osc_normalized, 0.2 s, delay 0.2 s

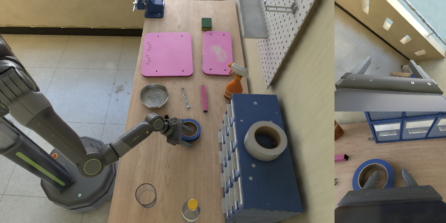R 528 -578 21, 53 -50 -69, -69 -72 0, 66. L 458 626 546, 48 48 -73, 88 -32 36, 110. Camera 161 -888 1002, 33 42 -84, 75 -66 -3

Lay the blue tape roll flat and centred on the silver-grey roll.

[0.000, 0.000, 0.000, 0.000, 0.000, 0.000, 0.49, 0.000, 0.000, 0.000, 0.000, 0.000, 0.000, -1.00]
